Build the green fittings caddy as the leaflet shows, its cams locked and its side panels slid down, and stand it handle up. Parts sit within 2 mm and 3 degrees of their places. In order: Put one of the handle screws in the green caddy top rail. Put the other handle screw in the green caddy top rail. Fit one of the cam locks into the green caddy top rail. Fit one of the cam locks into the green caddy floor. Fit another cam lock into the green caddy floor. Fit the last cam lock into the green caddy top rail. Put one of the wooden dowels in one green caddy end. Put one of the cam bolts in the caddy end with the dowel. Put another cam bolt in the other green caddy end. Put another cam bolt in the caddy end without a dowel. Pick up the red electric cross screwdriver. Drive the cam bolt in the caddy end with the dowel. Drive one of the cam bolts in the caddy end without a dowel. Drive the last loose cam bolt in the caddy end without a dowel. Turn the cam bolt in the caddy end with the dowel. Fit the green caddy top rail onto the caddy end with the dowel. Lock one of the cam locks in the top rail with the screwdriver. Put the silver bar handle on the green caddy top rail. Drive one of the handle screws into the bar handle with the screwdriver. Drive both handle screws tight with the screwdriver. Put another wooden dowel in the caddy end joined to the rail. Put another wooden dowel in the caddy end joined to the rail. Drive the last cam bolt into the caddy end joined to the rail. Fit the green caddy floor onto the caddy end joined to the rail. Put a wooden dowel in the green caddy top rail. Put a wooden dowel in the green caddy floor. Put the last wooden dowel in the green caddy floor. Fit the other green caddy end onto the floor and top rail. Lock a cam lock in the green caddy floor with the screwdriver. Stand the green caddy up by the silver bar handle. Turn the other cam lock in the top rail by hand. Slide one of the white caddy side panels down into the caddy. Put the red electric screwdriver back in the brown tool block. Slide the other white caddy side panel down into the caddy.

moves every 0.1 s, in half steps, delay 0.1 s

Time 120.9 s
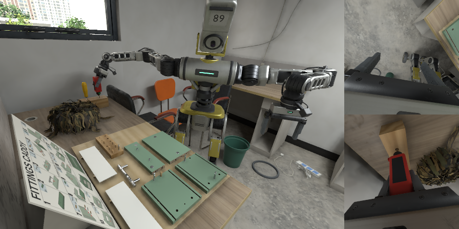C525 R372593547462587468565500424042e465537566 L616588397500600500403500525110e674535439

R500458500
R501444499
R501442501
R500442500
R501442501
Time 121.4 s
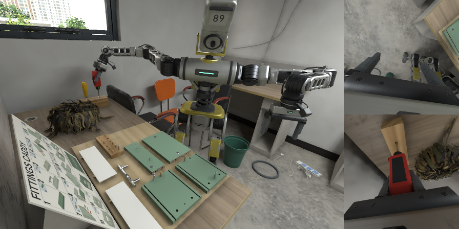C525 R372581547462587468565500424042e465532565 L616588397500600500403500525110e674535439

R510438507
R520428514e517476503
R531416514499498499500
R540414506499494499500
R544438465500482497500e520488506
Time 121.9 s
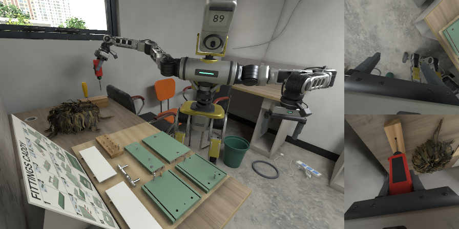C525 R377562550463587467565500424042e469525565 L616588397500600500403500525110e674535439

R546466424499472496500e510510507
R545486403497466494500e500510503
R546492399499464493500e496502499
R546494396499464493500
R545494397497466494500
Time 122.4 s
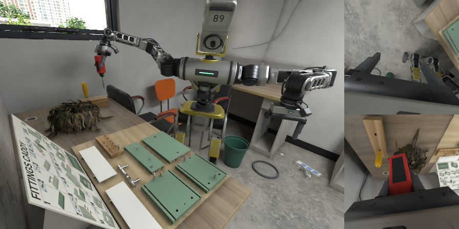C525 R390554528477588458583496445042e471524566 L616588397500600500403500525110e674535439

R548496400497466494500
R551496400499466496500
R549498402499466496500e473504487
R549498402499466496500e468506484
R551500403497468497500e465506481
